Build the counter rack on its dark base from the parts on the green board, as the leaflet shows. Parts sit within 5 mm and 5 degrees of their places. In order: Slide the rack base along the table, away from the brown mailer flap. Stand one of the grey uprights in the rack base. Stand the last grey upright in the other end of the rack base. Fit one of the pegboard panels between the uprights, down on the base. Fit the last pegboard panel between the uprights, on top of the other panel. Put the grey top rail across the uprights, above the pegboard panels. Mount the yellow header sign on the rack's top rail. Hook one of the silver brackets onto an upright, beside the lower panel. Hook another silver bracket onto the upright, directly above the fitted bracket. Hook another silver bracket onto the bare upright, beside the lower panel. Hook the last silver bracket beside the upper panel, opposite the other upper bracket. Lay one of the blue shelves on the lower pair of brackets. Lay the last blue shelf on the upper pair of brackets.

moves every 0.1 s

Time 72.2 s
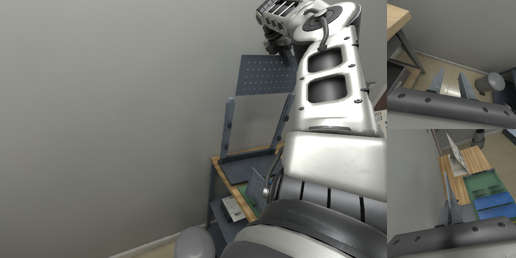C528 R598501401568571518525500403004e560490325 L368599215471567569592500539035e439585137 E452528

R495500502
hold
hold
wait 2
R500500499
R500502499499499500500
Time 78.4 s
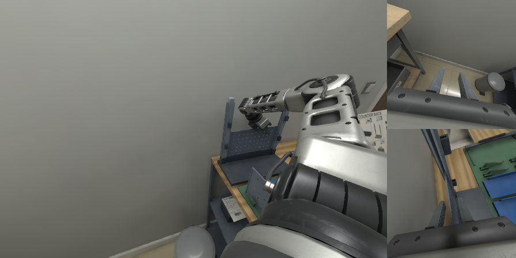C528 R597583402568571518525500403030e580517328 L368599215471567569592500539035e439584137 E452528

hold
R499497500
R499487500500500499500
R498476500
R498466499
R499462498500501500500
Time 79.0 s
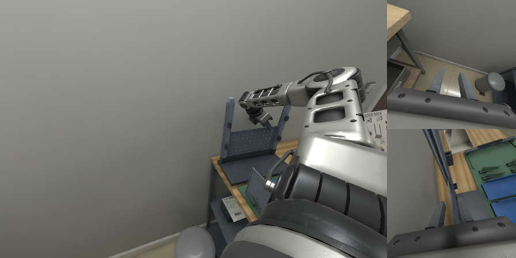C528 R596575402569570518525500403030e579512327 L368599215471567569592500539035e439584137 E452528

R499469491500504501500
R498480481501509501500
R497490465503515502500
R496497452503521502500
R494500442503526503500
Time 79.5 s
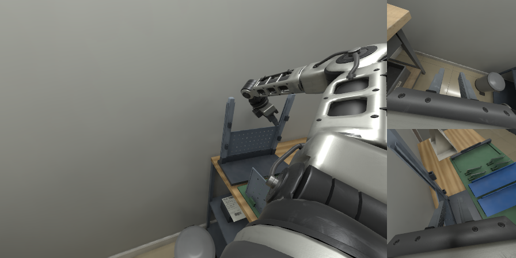C528 R595563391569571509509504400030e581503320 L368599215471567569592500539035e439584137 E452528

R491503438503529503500e506482481
R487506436502530502500
R482509437501530502500
R478512439500530502500
R476513440498530501500
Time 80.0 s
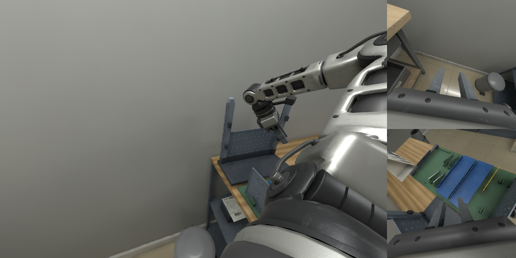C528 R587567354561575473452507413030e585496311 L368599215471567569592500539035e439585137 E452528

R474514441496530501500
R472516442495530501500
R471517443494530500500
R471516446493528499500
R474513453492524499500
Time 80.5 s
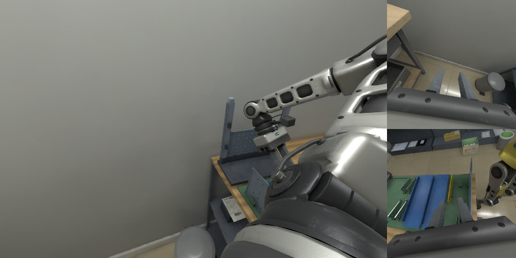C528 R573575323537570439414502450030e587496307 L368599215471567569592500539035e439585137 E452528

R478511462493520499500
R484508473495515499500
R490505483497509499500
R495503492498504500500
hold
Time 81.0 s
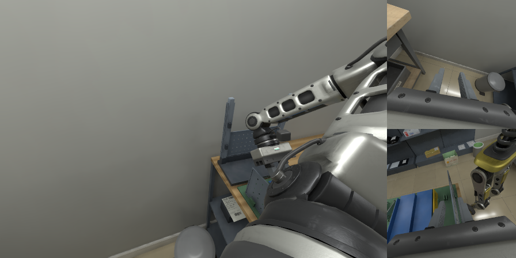C528 R565579309522564427404500471030e587496307 L368599215471567569592500539035e439585137 E452528

hold
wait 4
R501500500
hold
R501500501
hold
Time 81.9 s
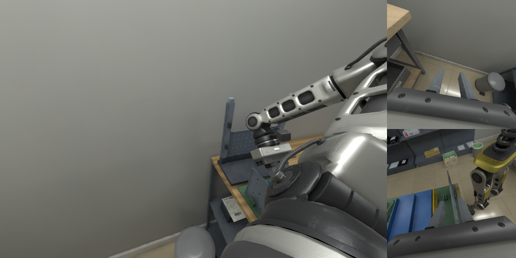C528 R566579310522564427404500471030e587496307 L368599215471567569592500539035e439585137 E452528

hold
R500502499
R501509497
R503517494
R504521491
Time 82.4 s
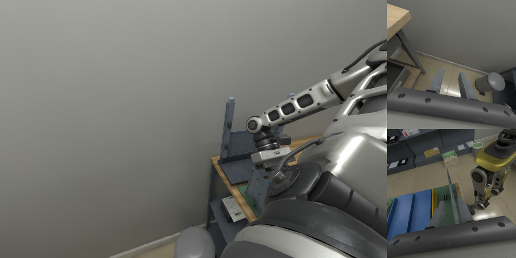C528 R566583308522564426404500471030e587497309 L368599215471567569592500539035e439585137 E452528

R503521489
R503521489501501500500
R503520490
R503516492
R502511494
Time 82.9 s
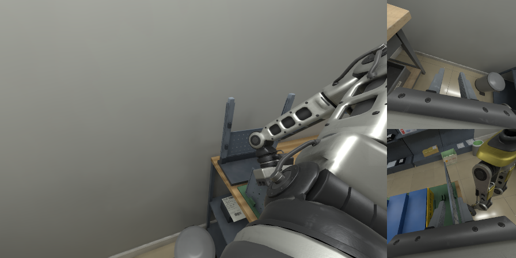C528 R568593303521564427404500472030e587501312 L368599215471567569592500539035e439585137 E452528

R501506497
hold
hold
hold
R500501498498499499470
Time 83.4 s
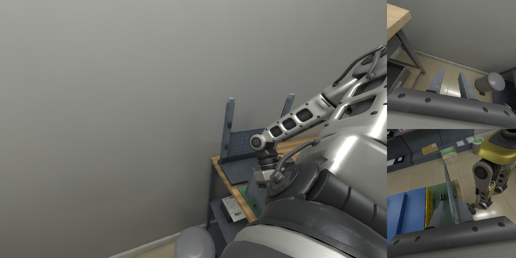C528 R568595303521566428404500472030e587501312 L368599215471567569592500539035e439585137 E452528

hold
hold
hold
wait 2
R501488498
R501474499
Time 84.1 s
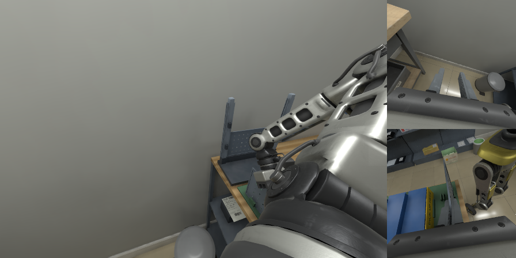C528 R568594302522566428404500471004e587500311 L368599215471567569592500539035e439585137 E452528

R501463501
R502458504501498500500
R506463514502492502500
R510470526503486503500
R515471539505480504500
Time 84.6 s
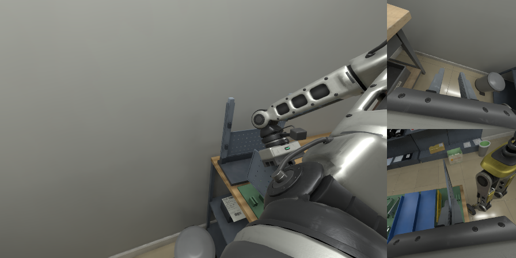C528 R571574308528567432408499461004e587490301 L368599215471567569592500539035e439585137 E452528

R518468547506475504500
R518465549507473503500
R516463549507472502500e497494494
R515461548507472501500e496493494
R513459546507472500500
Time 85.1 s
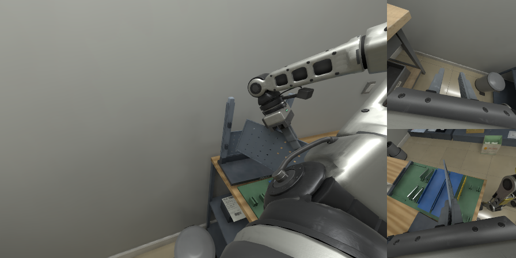C528 R580554335552576462439502421004e586487298 L368599215471567569592500539035e439584137 E452528

R511457545507472499500
R510455545506473497500
R508453544505474496500
R507453542504474496500
R506451540502476495500e491491501
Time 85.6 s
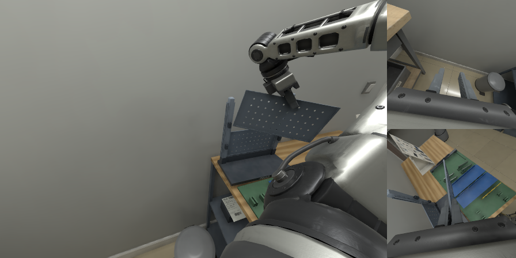C528 R585530359565576500486512402004e584485296 L368599215471567569592500539035e439584137 E452528

R505450538500480494500e485489506
R503449536497483493500e480489511
R503450533495485492500e477489515
R502454529494488492500e476490516
R501462526495490493500e476493516
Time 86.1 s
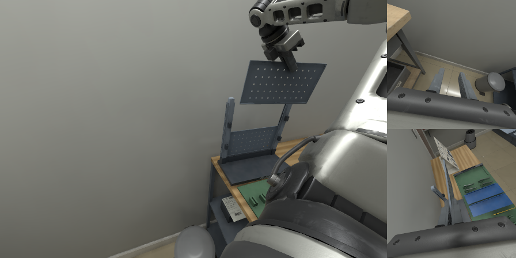C528 R586503378572568516517505402004e573479303 L368599215471567569592500539035e439584137 E452528

R499476525496493495500e478497518
R497489527498496497500e479502521
R494501531
R492507533500499499500
R493507526
